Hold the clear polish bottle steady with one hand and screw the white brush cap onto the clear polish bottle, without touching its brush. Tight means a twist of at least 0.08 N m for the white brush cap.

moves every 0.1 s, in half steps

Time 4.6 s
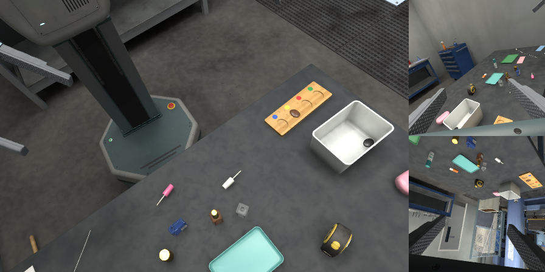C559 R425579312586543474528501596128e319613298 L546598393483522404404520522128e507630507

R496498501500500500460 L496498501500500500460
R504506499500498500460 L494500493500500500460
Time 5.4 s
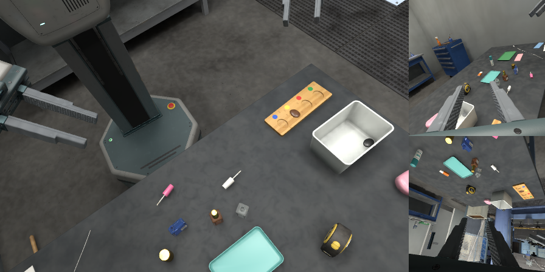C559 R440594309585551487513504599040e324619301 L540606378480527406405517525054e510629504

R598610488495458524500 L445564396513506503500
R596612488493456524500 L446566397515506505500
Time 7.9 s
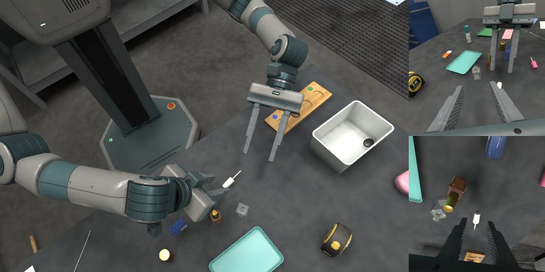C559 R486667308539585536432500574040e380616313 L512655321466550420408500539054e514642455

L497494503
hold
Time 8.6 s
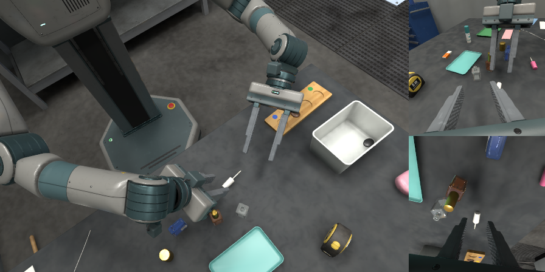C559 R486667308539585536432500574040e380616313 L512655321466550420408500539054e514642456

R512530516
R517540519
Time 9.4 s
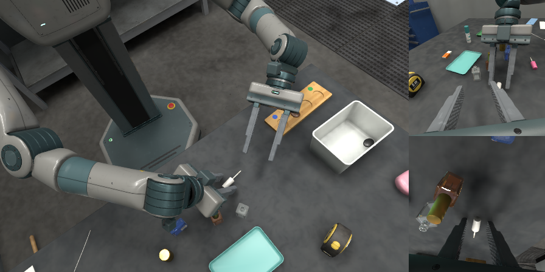C559 R491677313539585536432500574040e384619317 L512655321466550420408500539054e514642455

hold
hold
hold
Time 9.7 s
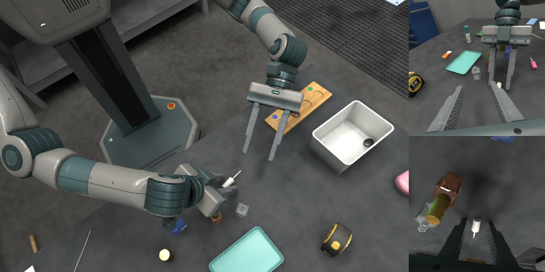C559 R491678313539585536432500574040e384620318 L512655321466550420408500539054e514642455

R496498501500500500469
hold
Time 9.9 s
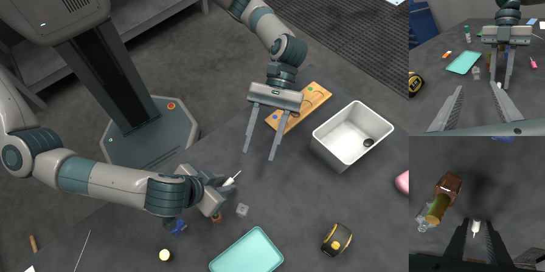C559 R491678313539585536432500574017e384620318 L512655321466550420408500539054e514642455

hold
hold
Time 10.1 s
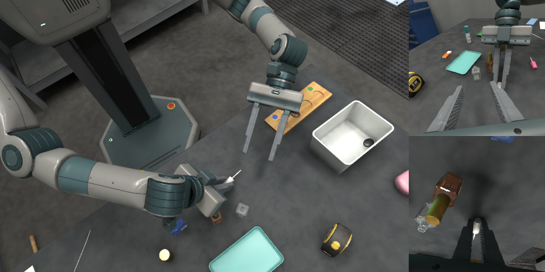C559 R491678313539585536432500574015e384620318 L512655321466550420408500539054e514642455

R498488500498500500500
R498474500496498501500
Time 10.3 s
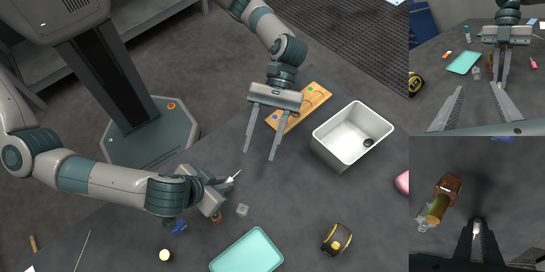C559 R491677313539585536432500574014e384620318 L512655321466550420408500539054e514642455

R498460500490494502500
R497452503478486503500
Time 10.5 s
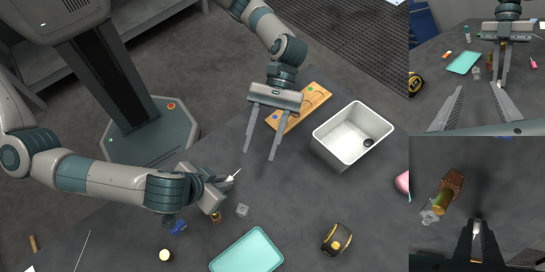C559 R491674313538586534431502572014e384618317 L512655321466550420408500539054e514642455

R497452503468480505500
R497452503460476505500
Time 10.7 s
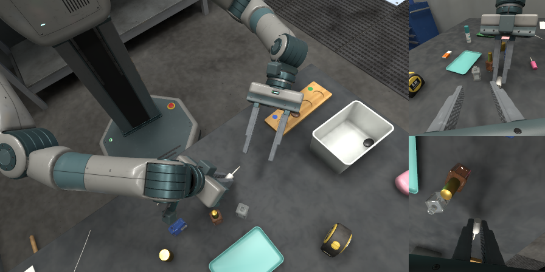C559 R491670313535589528427507568014e385616316 L512655321466550420408500539054e514642455

R497456503459474507500
R497458503457474508500
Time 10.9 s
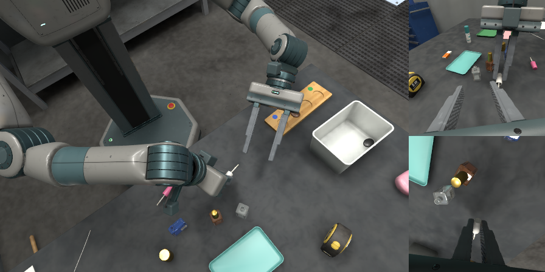C559 R491667313532593520422513561014e385613314 L512655322466550420408500539054e514642455

R497460503457472508500
R497460503457472508500
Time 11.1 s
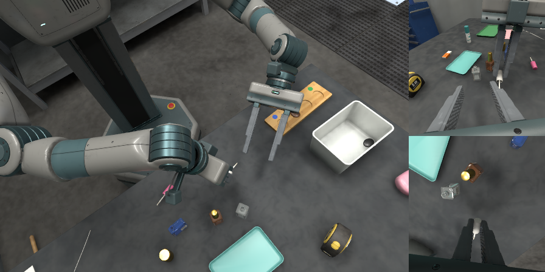C559 R491664313529595511418519554014e387609314 L512655321466550420408500539054e514642455

R495462503456472506500
R495460503456472506500e518468500
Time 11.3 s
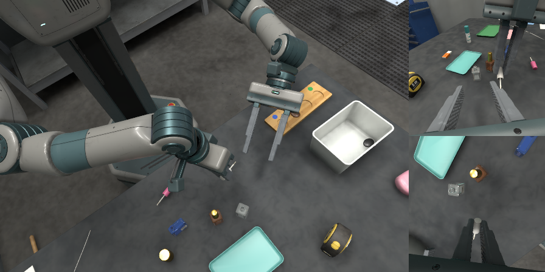C559 R491662313527596502414523545014e388606313 L512655321466550420408500539054e514642455

R495460503456472506500
R497460503457472508500
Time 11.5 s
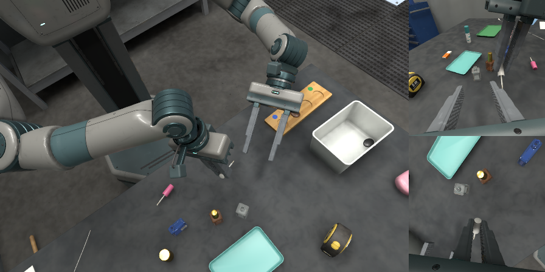C559 R491659313525596492410526535014e389604313 L512655321466550420408500539054e514642455

R497460503457474508500
R497460503455474508500
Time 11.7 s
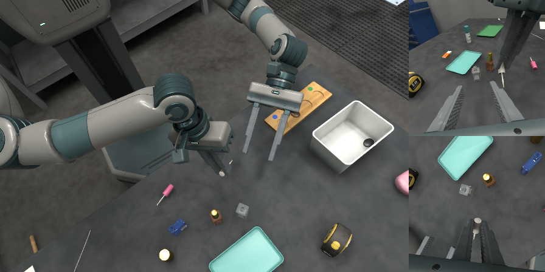C559 R491656313524595483407528525014e390601313 L512655321466550420408500539054e514642455

R495460503454474506500
R495460503454472506500
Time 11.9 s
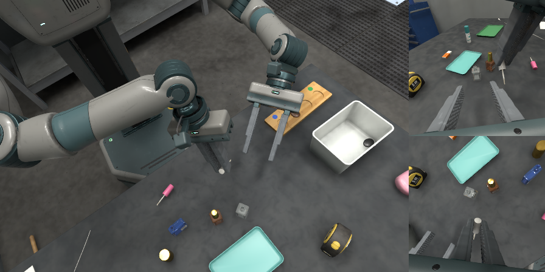C559 R490653314524593472405529515014e391598313 L512655322466550420408500539054e514642455

R493460506456472506500
R493460506457472508500
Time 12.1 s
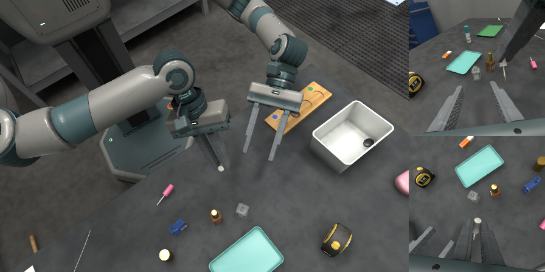C559 R490650314525589463404529504014e392595312 L512655321466550420408500539054e514642455

R492462508457474508500
R492462508457474508500
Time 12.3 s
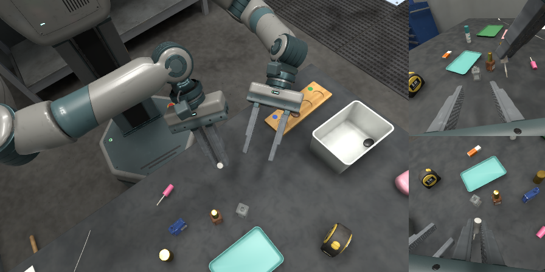C559 R490647314527585455404526493014e393592312 L512655321466550420408500539054e514642455

R491466512456474506500 L495498495
R487468515456474506500 L491502488
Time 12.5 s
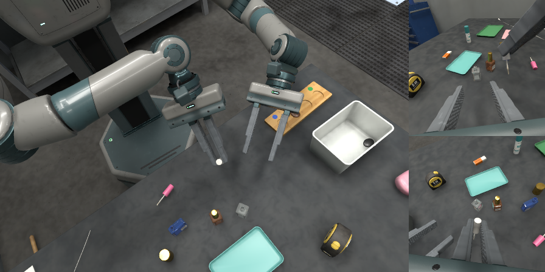C559 R489644315529580447404523483014e394589312 L512655321466550420408500539054e514642455

R484474520456474506500 L485510471
R479482523454474506500e515452503 L479520452500502500500
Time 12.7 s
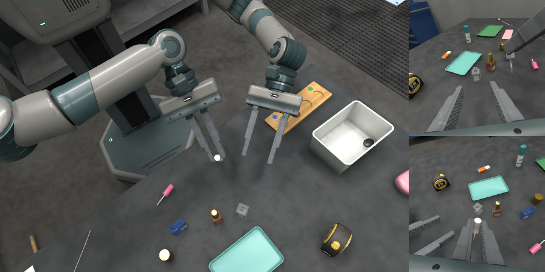C559 R488642317532573440405519474014e395587312 L511656319466550420408500539054e513642454

R477492526455472508500e523442509 L471530435
R475502526455472508500e530434516 L467538426500504500500
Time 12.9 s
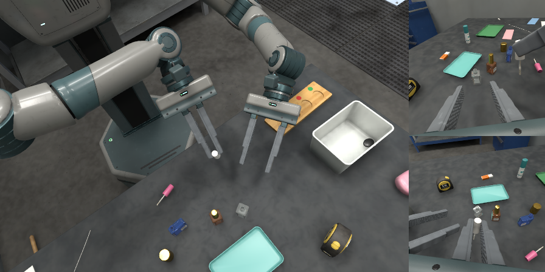C559 R487642319535566433408514465014e396583313 L509659314465550421408500540054e512643449

R477510526459474507500e531442520 L467542428
R479516523463476507500e534450525 L468544433502502498500
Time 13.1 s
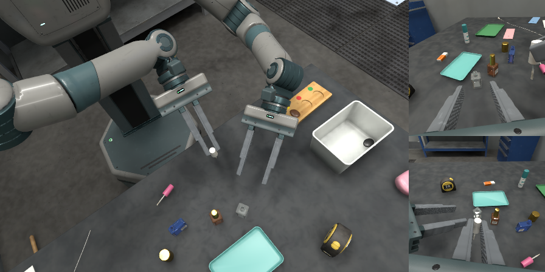C559 R485643321539558429410508457014e398578314 L507662308464550421409500541054e510645443

R482520519470482505500e530466524 L474540449502502498500
R485524516479488505500 L479530462
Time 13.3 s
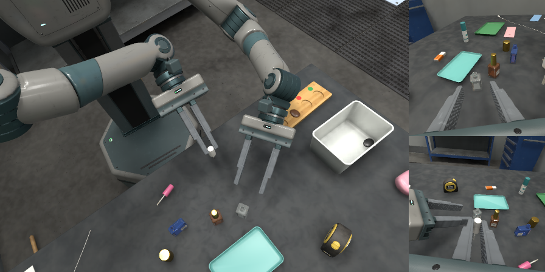C559 R484645322542553426413503452014e401574316 L505666303464550421409500542054e508646438

R488520511 L487520478
R492514508494496501500
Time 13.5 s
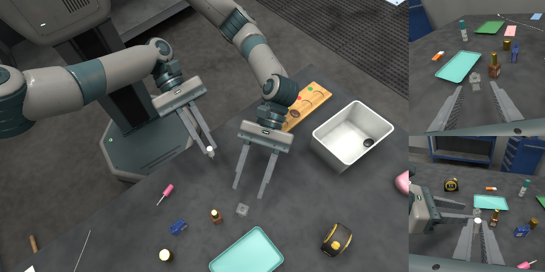C559 R483646323543551425413500450014e403574317 L504667302464550422409500542054e506647436

hold
hold
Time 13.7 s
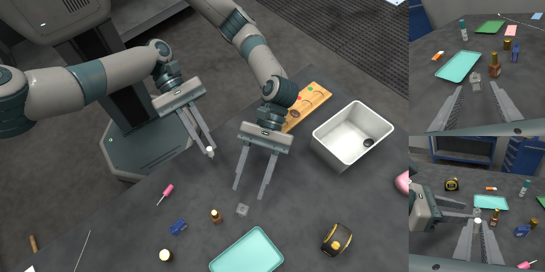C559 R483647323544550425414500449014e403574318 L504668301464550422409500542054e506647436

hold
R498498500
L498498500
hold
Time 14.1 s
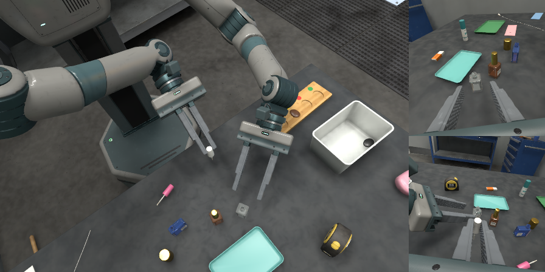C559 R483647323544550426414500449014e403574318 L504668301464550421409500542054e506647436

L496500499500500500490
L494504493
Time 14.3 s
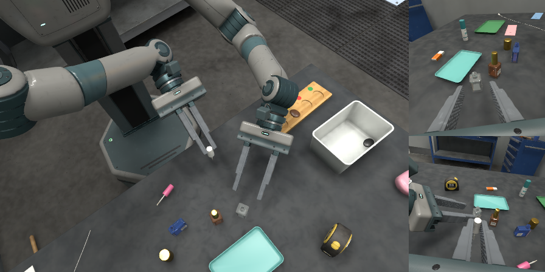C559 R483647323544551426414500449014e403574318 L504668301464550421409500542044e506647436

L491512486
L486522473
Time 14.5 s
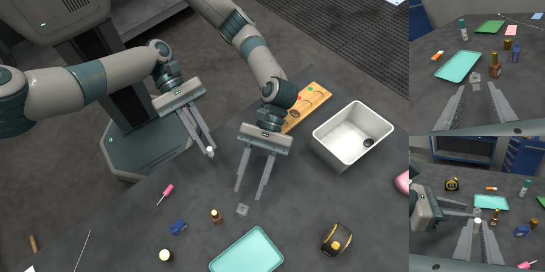C559 R483647323544550426414500449014e403574318 L504669300464550421409500542044e506647435

L481532463
L479534460
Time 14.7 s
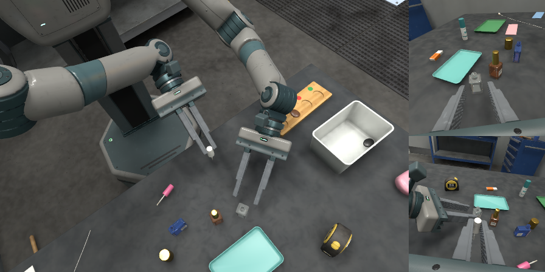C559 R483647323544550426414500449014e403574318 L502671298464550422409500542044e504648432

L479530460
L483522469
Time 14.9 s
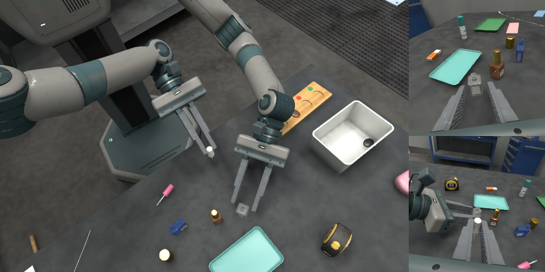C559 R483647323544551426414500449014e403574318 L501674294463550422409500542044e502648429

L486514476
hold
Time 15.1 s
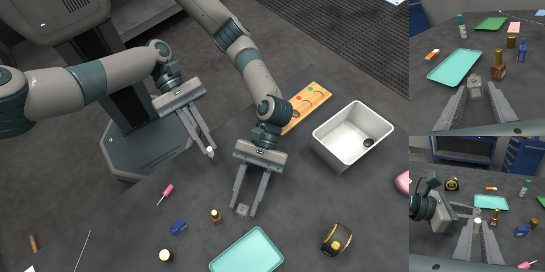C559 R483647323544551426414500449014e403574318 L500676292464550422409500542044e501649427

hold
hold
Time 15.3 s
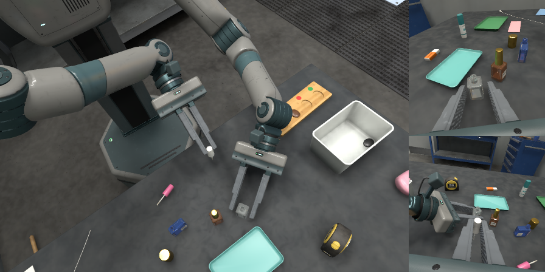C559 R483647323544550426414500449014e403574318 L500676291464550422409500542044e501649426

hold
L498498500500500500477
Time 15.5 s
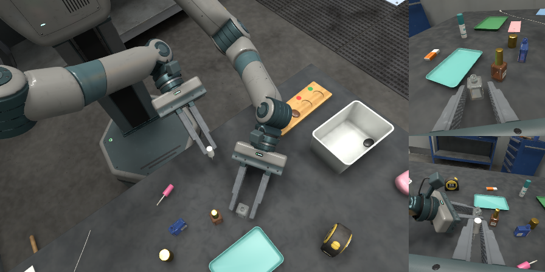C559 R483647323544550426414500449014e403574318 L500676291464550422409500542044e501649426

hold
hold
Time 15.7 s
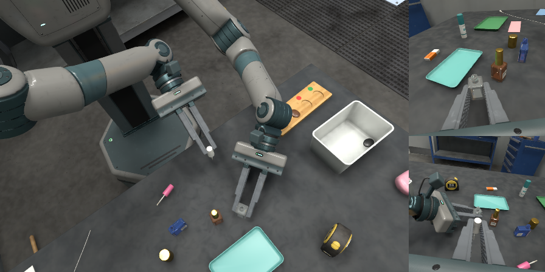C559 R483647323544550426414500449014e403574318 L500676291464550422409500542027e501649426

hold
L496496501
L493490506500502500500
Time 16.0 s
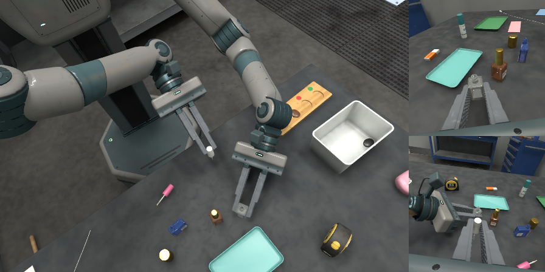C559 R483647323544550426414500449014e403574318 L500676291464550422409500542027e500649426

L489484515500506500500
L479480535500514500500
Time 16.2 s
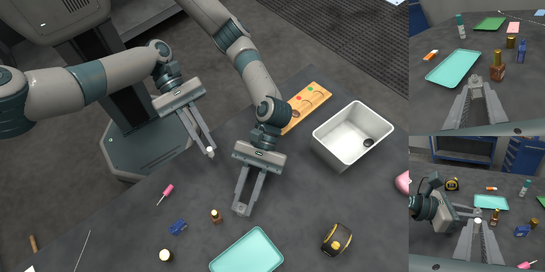C559 R483647323544551426414500449014e403574318 L499675292462550422410500543027e501649427

L469478554500524500500
L459482573500534500500
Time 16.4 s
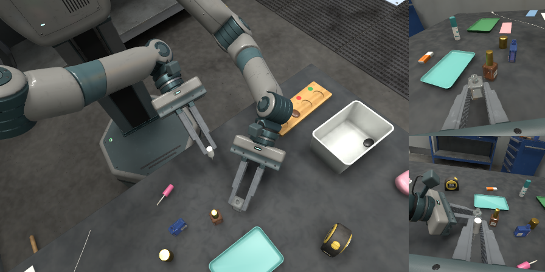C559 R483647323544550426414500449014e403574318 L497674297458550425413500549027e502648429

L453486582498540500500
L448492588498542500500
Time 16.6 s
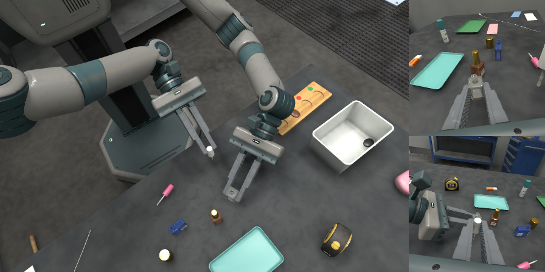C559 R483647323544550426414500449014e403574318 L493673303450550429418500558027e504648432

L449496590498542500500
L450500585500540500500
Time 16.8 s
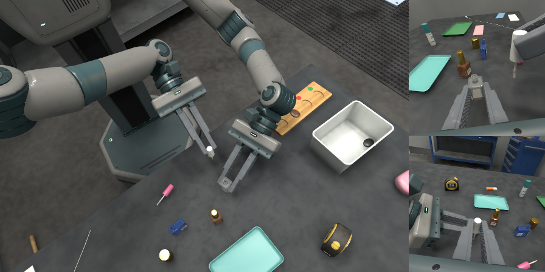C559 R483647323544550426414500449014e403574318 L489673310443550435425501566027e505648435

L455504580500538500500
L460508569500534502500
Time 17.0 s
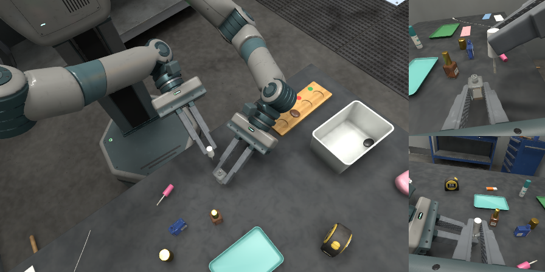C559 R483647323544550426414500449014e403574318 L486673316437550441432501573027e506648437

L467512555500526502500
L478514538
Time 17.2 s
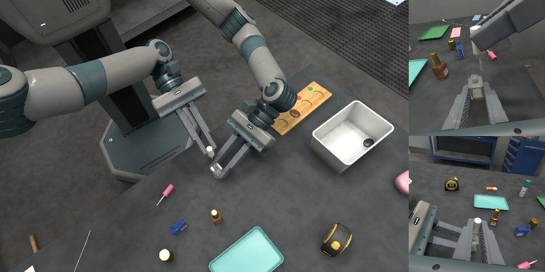C559 R483647323544550426414500449014e403574318 L483674320432550446437500578027e506648439

L486512522500510500500
L492508512
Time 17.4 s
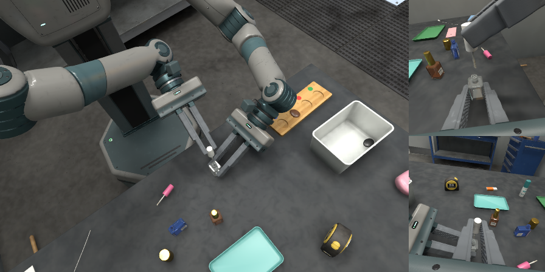C559 R483647323544550426414500449014e403574318 L483676322431550447439500579027e506648439

hold
hold
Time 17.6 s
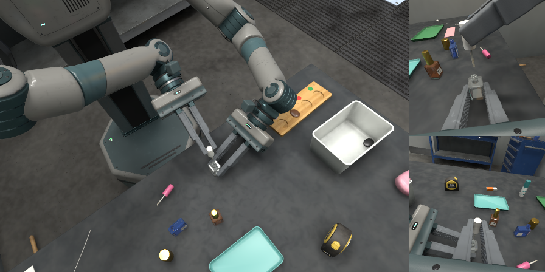C559 R483647323544550426414500449014e403574318 L482676322431550448440500580027e506648439

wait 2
R496500501
R498506500
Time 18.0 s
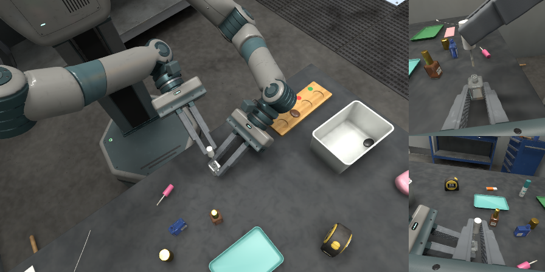C559 R483647323544550426414500449014e403574318 L482676322431550448440500580027e506648439

R498510498498500500500
R498512498
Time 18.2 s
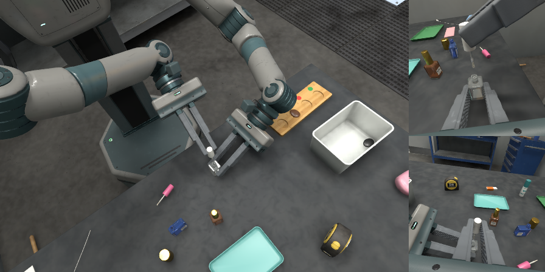C559 R483648323544550425414500449014e403575318 L482676322431550448440500580027e506648439

R498512498
R498512500498500500500
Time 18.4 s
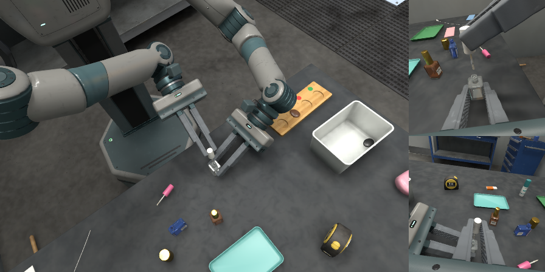C559 R483649323543550425414499449014e403576318 L482676322431550448440500580027e506648439

R498512500
R498514500498500500500
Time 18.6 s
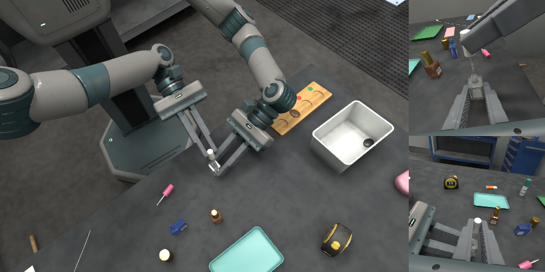C559 R483650323543550425414499449014e403576318 L482676322431550448440500580027e506648439

R498514500
R498514500
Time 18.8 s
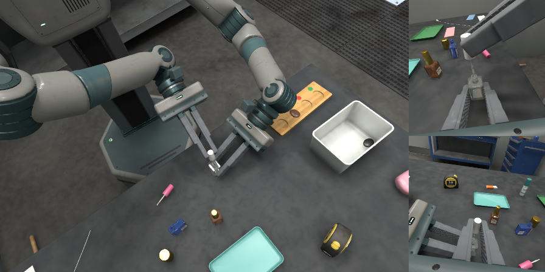C559 R483652323543550425414498449014e404577319 L482676322431550448440500580027e506648439

R498514500
R498514500
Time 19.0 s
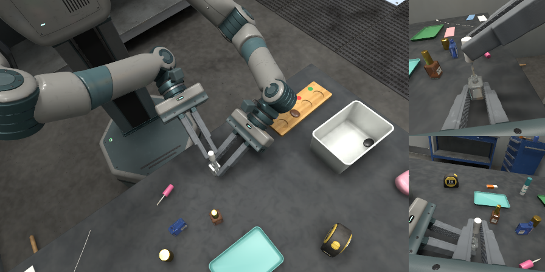C559 R483653323543549425414498449014e404578319 L482676322431550448440500580027e506648439

R496514501
R496512501
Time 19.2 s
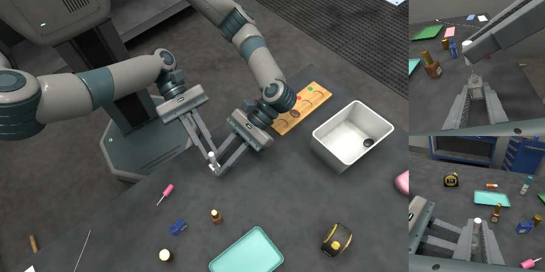C559 R483654323543550425414498449014e404579319 L482676322431550448440500580027e506648439

R496512501
R498512500
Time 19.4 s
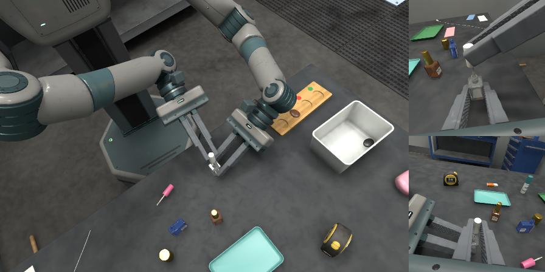C559 R483655323543550425414498450014e404580319 L482676322431550448440500580027e506648439

R498514500
R498514500
